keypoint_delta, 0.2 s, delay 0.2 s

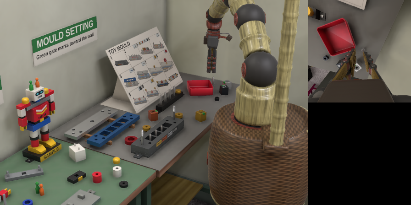R 298 916 2438, 0 100 -2, 18 2 98, 25. Base. Camera 1017, 0 42 91, 100 0 0

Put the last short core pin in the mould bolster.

R507526513500501503500500503 B500500500
